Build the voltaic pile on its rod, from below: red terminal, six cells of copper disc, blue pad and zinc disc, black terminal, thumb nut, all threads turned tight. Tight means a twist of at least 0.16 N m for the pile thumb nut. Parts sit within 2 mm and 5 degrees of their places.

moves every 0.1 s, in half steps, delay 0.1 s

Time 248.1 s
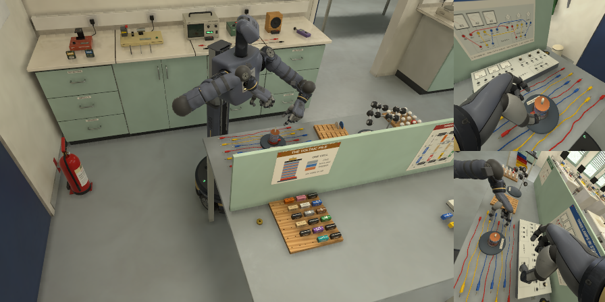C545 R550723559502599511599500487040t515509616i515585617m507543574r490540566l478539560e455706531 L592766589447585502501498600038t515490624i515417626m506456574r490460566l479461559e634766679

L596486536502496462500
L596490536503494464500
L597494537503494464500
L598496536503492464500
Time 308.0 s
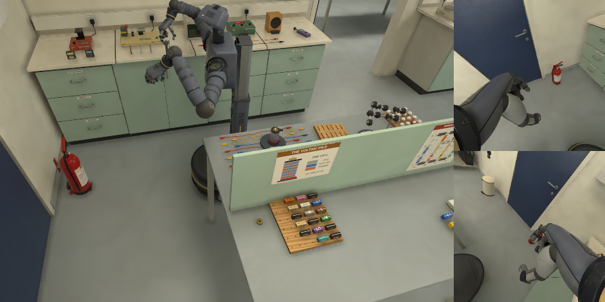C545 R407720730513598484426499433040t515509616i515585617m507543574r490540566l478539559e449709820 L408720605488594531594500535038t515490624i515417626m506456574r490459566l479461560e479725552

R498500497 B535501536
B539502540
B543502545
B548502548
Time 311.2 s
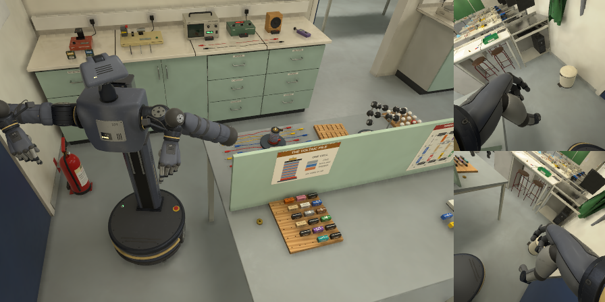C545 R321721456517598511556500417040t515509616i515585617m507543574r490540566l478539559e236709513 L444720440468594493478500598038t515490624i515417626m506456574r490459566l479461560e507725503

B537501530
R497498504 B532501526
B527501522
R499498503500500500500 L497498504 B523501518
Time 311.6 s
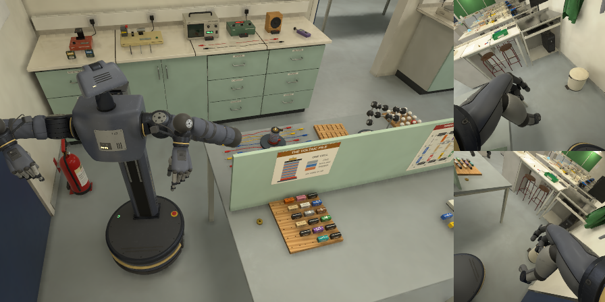C545 R330721436516598513564500423040t515509616i515585617m507543574r490540566l478539559e241709482 L455720432469594489469500595038t515490624i515417626m506456574r490459566l479461560e511725501

R500498504 B518500512
R499500503 L498498501 B512500508
B507500506
L497498504
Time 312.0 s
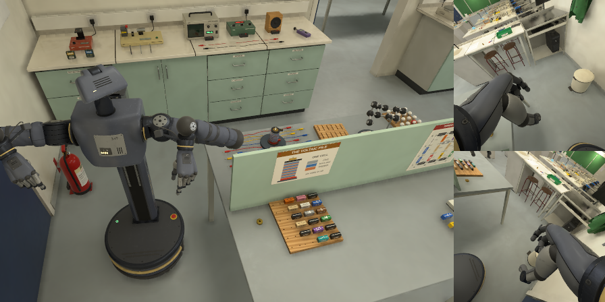C545 R335721428515598514567500425040t515509616i515585617m507543574r490540566l478539559e244709468 L459720428469594488465500594038t515490624i515417626m506456574r490459566l479461560e513725499

hold
hold
hold
hold
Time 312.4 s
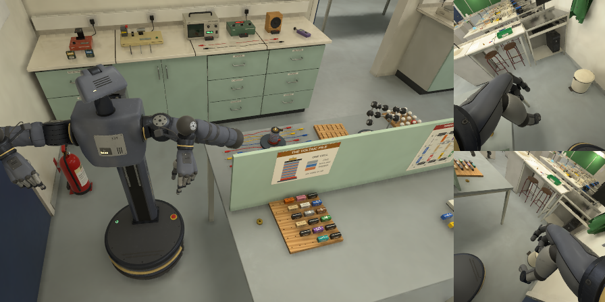C545 R335720428515598513567500426040t515509616i515585617m507543574r490540566l478539559e245709467 L459720428469594488465500594038t515490624i515417626m506456574r490459566l479461560e513725499

hold
hold
hold
Li500499500
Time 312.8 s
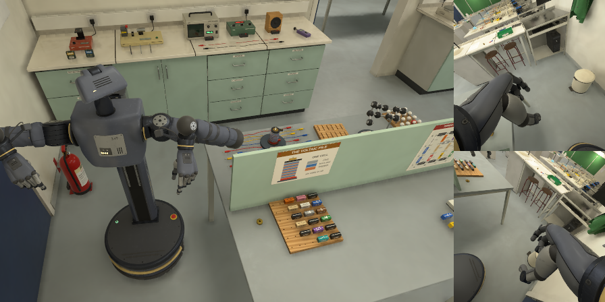C545 R335720428515598514567500426040t515509616i515585617m507543574r490540566l478539559e245709467 L459720428469594488465500594038t515490624i515417626m506456574r490459566l479461560e513725499

Lt500503500i501496500m500500505
Lt500510501i504488501m499497523
Lt500517500i505483500m498475544
Lt500519499i506485499m499449545
Li506489498m500441527
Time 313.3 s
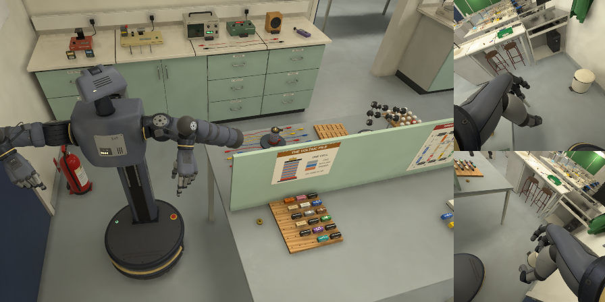C545 R335720427515598514567500426040t515509616i515585617m507543574r490540566l478539559e245709467 L459720428469594488465500594055t515499625i518405627m505453599r490459566l479461560e513725499

Lm502465507
Lm502482499
hold
Lt500501500
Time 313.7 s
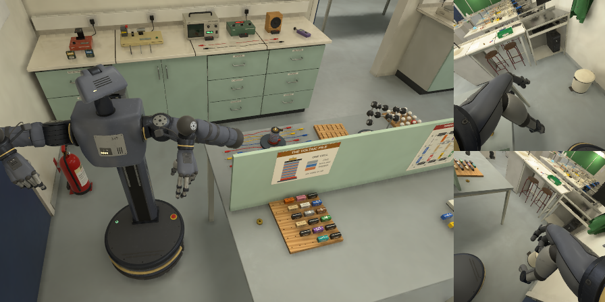C545 R335720428515598514567500426040t515509616i515585617m507543574r490540566l478539559e245709467 L459720428469594488465500594096t515511623i524396625m506399625r490459566l479461560e513725499

Lm500498500
hold
hold
L496506489495500498500t500493502i500502501m500502500
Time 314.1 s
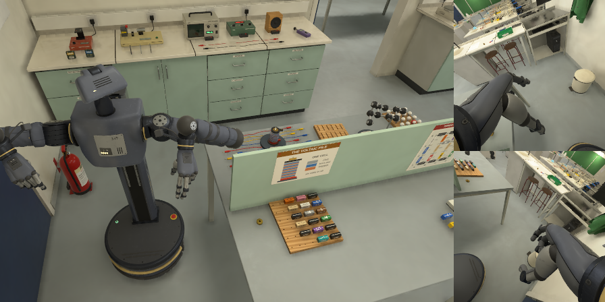C545 R335720428515598514567500426040t515509616i515585617m507543574r490540566l478539559e245709467 L459720428469594488465500594096t515513623i524396625m507394625r490459566l479461560e513725499

L492512474487502498500t500484502i500510501m500511500
L485522453477504499500i500511500m500512500
L481530437467504498500t500489500i500510500m500512500
L478536428462504498500t500492499i500509499m500512500
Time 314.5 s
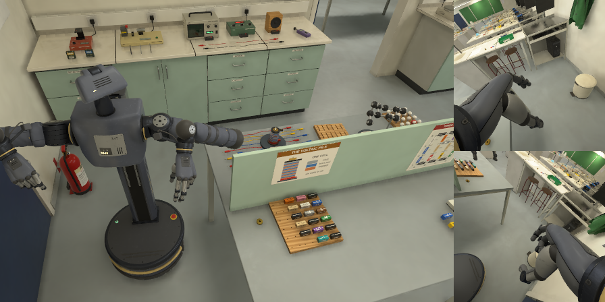C545 R335720428515598514567500426040t515509616i515585617m507543574r490540566l478539559e245709467 L458722422470593480466509594080t515499625i524405626m506403625r490459566l479461560e513726500

L477538423461504497500t500491500i500511500m500512500
L476538421460504497500t500488500i500511500m500512500
L476540421460504497500t500495500
L476540421460504497500t500496500i500501500m500501500r500500499l500500499
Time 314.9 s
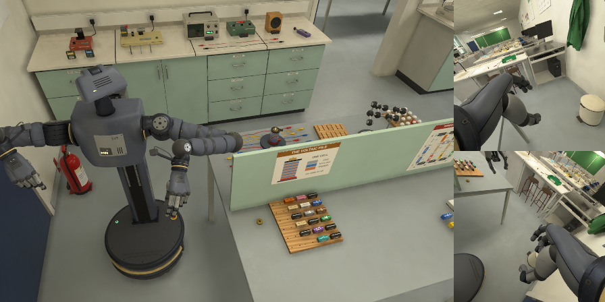C545 R335720428515598514567500426040t515509616i515585617m507543574r490540566l478539559e245709467 L453730405471585456469535589056t515489625i524418626m506417626r490459566l479461560e513732500

L476538421460504497500t500500499i500503500m500503500r500501500l501500500
L476540421460504497500t500497500i500505500m500505500
L476540421460504497500t500496500i500505500m500505500r500500501
L476540421460504497500t500495500i500502500m500502500r500499500
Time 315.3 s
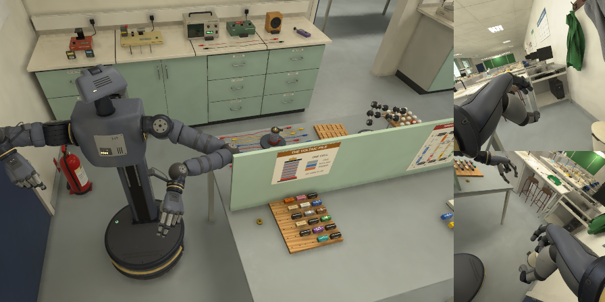C545 R335720428515598513567500426040t515509616i515585617m507543574r490540566l478539559e245709467 L448737388470570435473560576048t515485624i524422626m506422626r490460566l479461559e509746493

L478540420460502497500t500498500i500501500m500501500e442600466
L487538420460500495500
L502534421462498489500
L530522430470490483500r500501500
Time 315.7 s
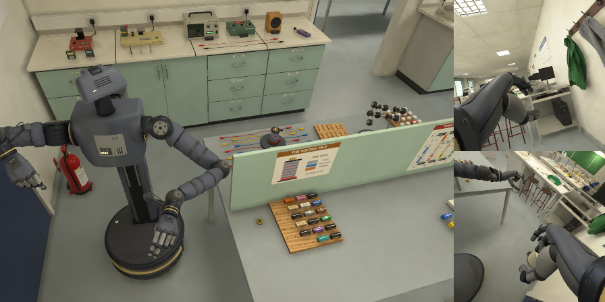C545 R335720428515598513567500426040t515509616i515585617m507543574r490540566l478539559e245709467 L444745370470549418477579556041t515481624i524425626m506425625r490459566l479461560e497766486

L554508442480482477500
L571490460486474476500
L576478476489472476500
L575474487489470476500e494504494
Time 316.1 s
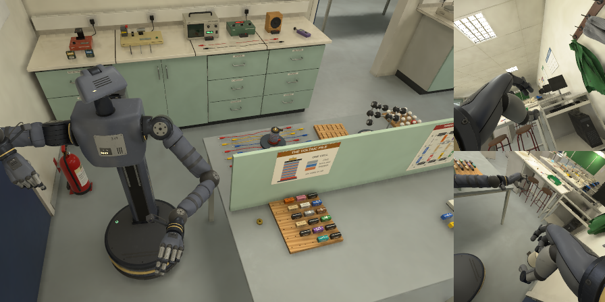C545 R335720427515598514567500426040t515509616i515585617m507543574r490540566l478539559e245709467 L454746357487538409485590540041t515481624i524425626m506425625r490460566l479461560e487776481

L574472493487468477500e491508496
L571470499486468480500
L567468506484468484500
L567466513482468485500
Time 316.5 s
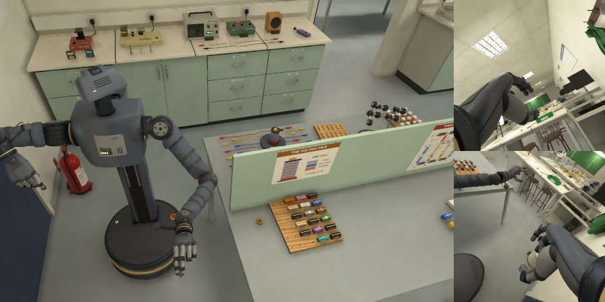C545 R335720428515598514567500426040t515509616i515585617m507543574r490540566l478539559e245709467 L471740355514530406493595529041t515481624i524425626m506425625r490460566l479461560e485777480

L566466520481468487500
L564462528479468491500e464526497
L561462535476468495500e467522498
L559462540476468498500
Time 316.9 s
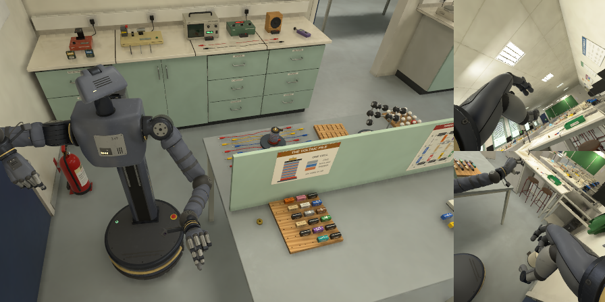C545 R335720428515598514567500426040t515509616i515585617m507543574r490540566l478539559e245709467 L486732360538515409497599515041t515481624i524425626m506425625r490460566l479461560e478783480

L557462548476470502500
L554462555477470508500
L552464560477470513500
L547468563478472517500
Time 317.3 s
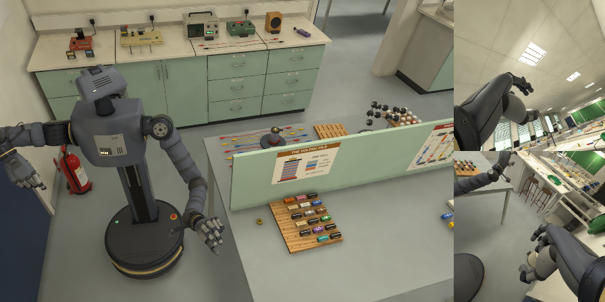C545 R335720428515598514567500426040t515509616i515585617m507543574r490540566l478539559e245709467 L500724370557501418494600497041t515481624i524425626m506425625r490460566l479461560e473786480

L543472565478474522500
L539476565481476524500
L536482567483478528500
L533488566484478529500
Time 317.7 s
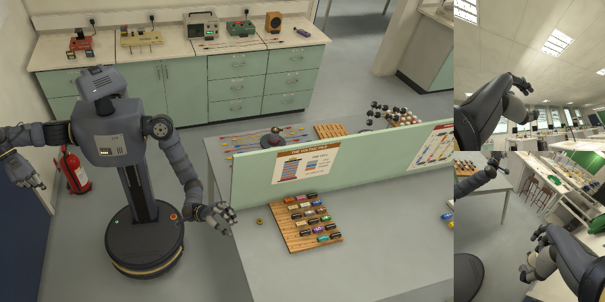C545 R335720428515598514567500426040t515509616i515585617m507543574r490540566l478539559e245709467 L510717384572499430481596479041t515481624i524425626m506425625r490460566l479461560e467789478

L531494563487480530500
L530498557491480533500e472502479
L527502556492482534500
L526508554492482534500
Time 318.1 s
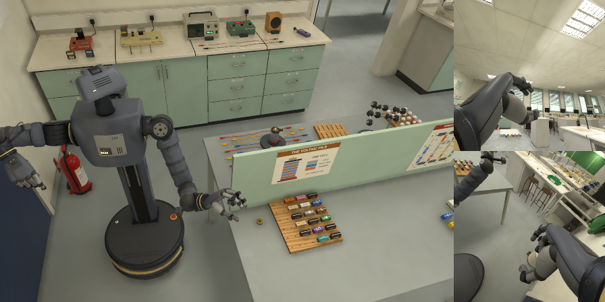C545 R335720428515598514567500426040t515509616i515585617m507543574r490540566l478539559e245709467 L517716398580510441464587467041t515481624i524425626m506425625r490460566l479461560e460790475

L525512553495482535500e487492477
L524516551496482534500e506488483
L525520548496482534500e500488479
L525524545497484536500e495486475
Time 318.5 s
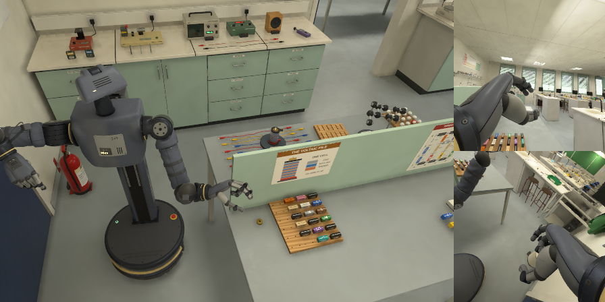C545 R335720427515598514567500426040t515509616i515585617m507543574r490540566l478539559e245709467 L522720410582529451448574457041t515481624i524425626m506425625r490460566l479461560e458789471

L524528542500484537500e510482481
L523530540502482536500e511482482
L524534539501482534500e501482477
L525538536500484537500e492484474
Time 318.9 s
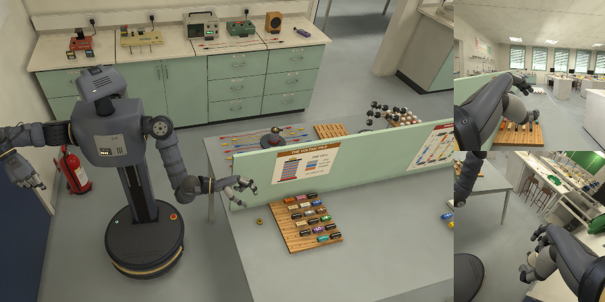C545 R335720428515598514567500426040t515509616i515585617m507543574r490540566l478539559e245709467 L527726420577550460437558449041t515481624i524425626m506425625r490460566l479461560e458786467

L523542533502484536500e494482473
L522546531503482535500e496482477
L524550530503482535500e500482479
L526552529503482535500
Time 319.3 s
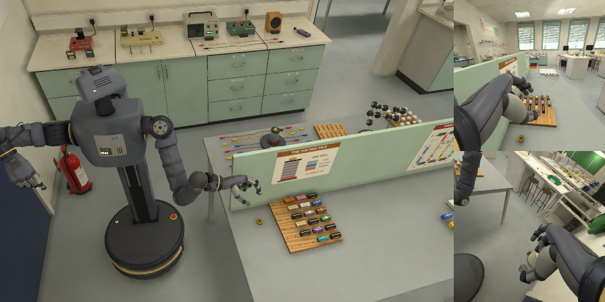C545 R335720428515598514567500426040t515509616i515585617m507543574r490540566l478539559e245709467 L532736427566569470430541441041t515481624i524425626m506425625r490460566l479461560e457783462

L526556526503482535500
L527562524506482536500
L527564524506482536500
L528568521507482533500e506484485
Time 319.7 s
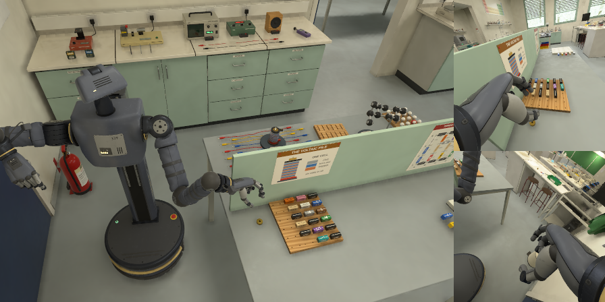C545 R335720428515598514567500426040t515509616i515585617m507543574r490540566l478539559e245709467 L537749433549585479430525433041t515481624i524425626m506425625r490460566l479461560e458779458

L529572518507482533500
L529578516507482533500
L530580517507480533500e513478486
L531586515509480532500e508470477
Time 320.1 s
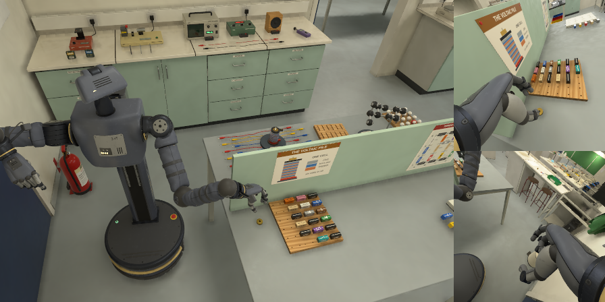C545 R335720428515598514567500426040t515509616i515585617m507543574r490540566l478539559e245709467 L542765438529595489435511425041t515481624i524425626m506425625r490460566l479461560e460776456

L531590510509480532500e507460471
L527592508508482530500e515462478
L524586505508486526500e527474494
L516566505505492513500
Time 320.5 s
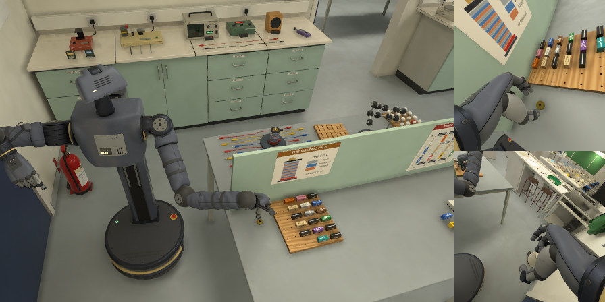C545 R335720427515598513567500426040t515509616i515585617m507543574r490540566l478539559e245709467 L548785441506600498445501416041t515481624i524425626m506425625r490460566l479461560e463768451

L508544502502496503500
L500522500
hold
hold
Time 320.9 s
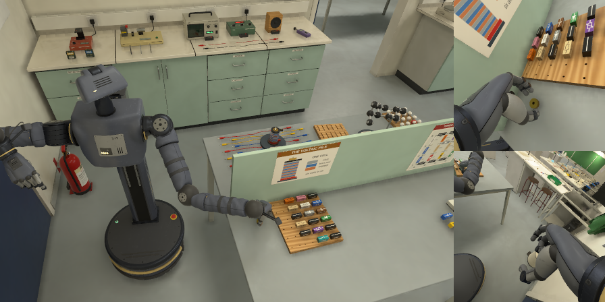C545 R335720428515598514567500426040t515509616i515585617m507543574r490540566l478539559e245709467 L550795441500600500448500414041t515481624i524425626m506425625r490460566l479461560e465768452

hold
L501500502
hold
hold
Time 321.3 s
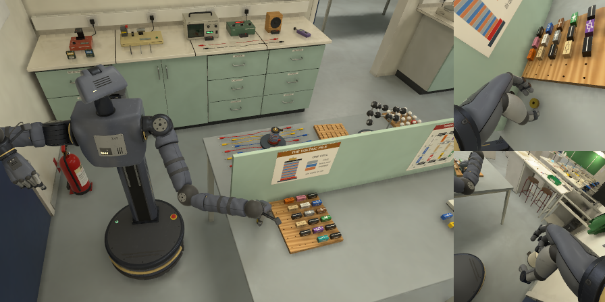C545 R335720428515598514567500426040t515509616i515585617m507543574r490540566l478539559e245709467 L550795441500600500448500414041t515481624i524425626m506425625r490460566l479461560e465768452

hold
L497510506
L494520515
L492536523
L490546524
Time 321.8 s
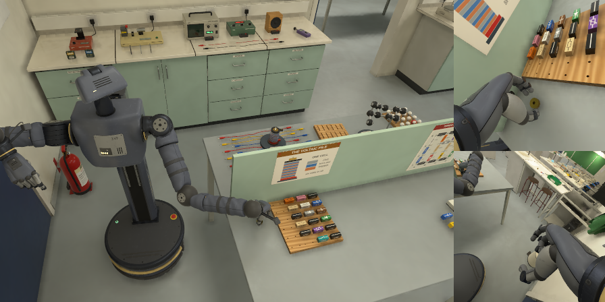C545 R335720428515598514567500426040t515509616i515585617m507543574r490540566l478539559e245709467 L549798443500600500448500414041t515481624i524425626m506425625r490460566l479461560e464770453

L493544516
L498530505
L500516500
L500506500
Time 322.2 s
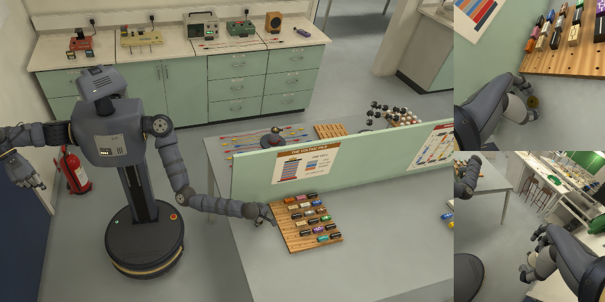C545 R335720428515598514567500426040t515509616i515585617m507543574r490540566l478539559e245709467 L548806446500600500448500414041t515481624i524425626m506425625r490460566l479461560e462775456

hold
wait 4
Lt500495500i500506500m500505500
hold
Lt500495500i500506500m500505500
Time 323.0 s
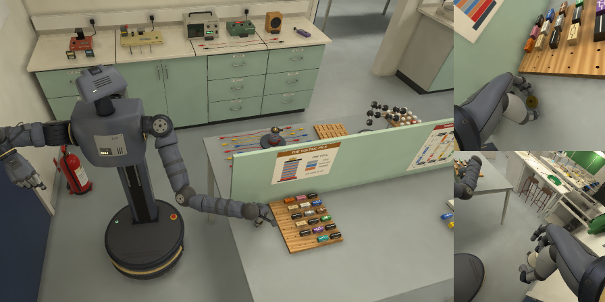C545 R335720428515598514567500426040t515509616i515585617m507543574r490540566l478539559e245709467 L548806446500600500448500414037t515479625i524428626m506427626r490460566l479461560e462775456

Lt500496500i500506500m500505500
Lt500496500i500506500m500505500
Lt500495500i500506500m500505500
Lt500495500i500506500m500506500
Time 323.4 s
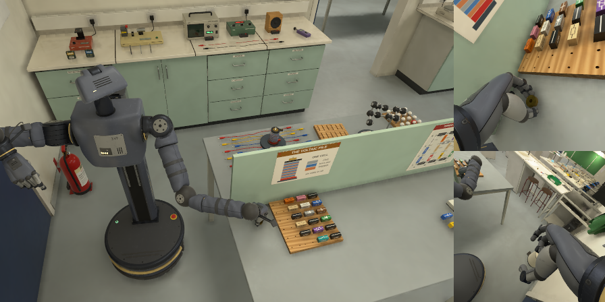C545 R335720428515598514567500426040t515509616i515585617m507543574r490540566l478539559e245709467 L548806446500600500448500414026t515475625i524435626m506434626r490460566l479461560e462775456

Lt500500499i500501500m500506500
Lt500495499i500504499m500502499
Lt501487497i499506498m500503498r500499498l500500498
Lt501481495i499508497m500505497r500500497l500500497
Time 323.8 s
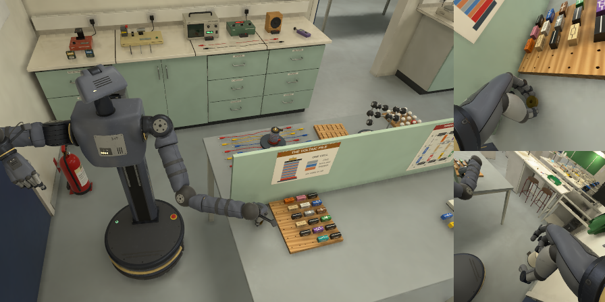C545 R335720428515598514567500426040t515509616i515585617m507543574r490540566l478539559e245709467 L548806446500600500448500414024t515475625i524437626m506436626r490460566l479461560e462775456

Lt501485497i499507498m500505498
Li499508498m499507498r500500497l501500497
Lt502486497m499507497r500500497
Ll501499498
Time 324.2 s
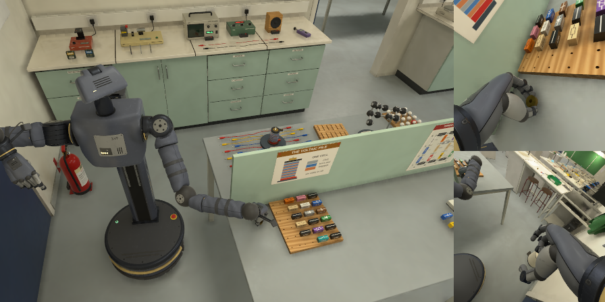C545 R335720428515598514567500426040t515509616i515585617m507543574r490540566l478539559e245709467 L548806446500600500448500414022t515473625i524437626m506436626r491460562l479461556e462775456

Lt502485496m500507497r500500497l500500498
Li498508497l500500498
L500496500t502484495r499500497l500500498
L500490500m500507497r499499498l500499498
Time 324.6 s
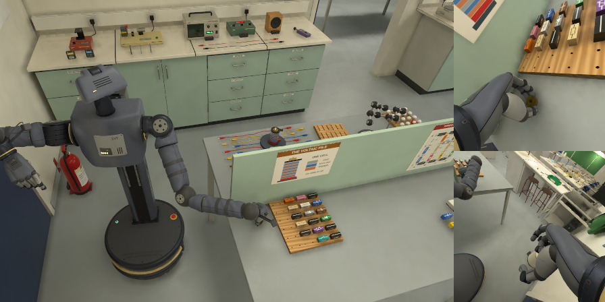C545 R335720428515598514567500426040t515509616i515585617m507543574r490540566l478539559e245709467 L548806446500600500448500414021t515473625i524438626m506436625r491460559l479461554e462775456

L500480500t503483495i498509497
L500470500m500508497r500499499l500499499
L504450500503502496500r500499499l500499499
L511424499507504492500
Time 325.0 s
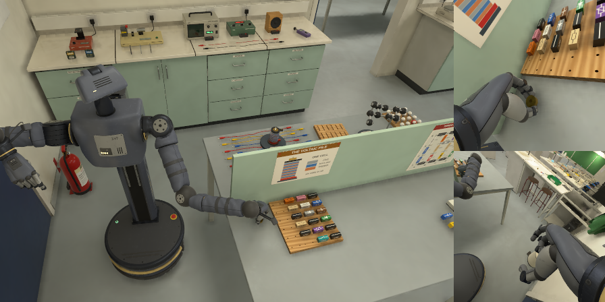C545 R335720428515598514567500426040t515509616i515585617m507543574r490540566l478539559e245709467 L548802446500600500448500414021t515473624i524438626m507436625r490459557l479459552e462774455

L515404498511506487500t502482495m499508497r500499499l500499499
L517394497516506484500t502481495i499510497r500498499
L517392497516506484500
L513392499515508482500
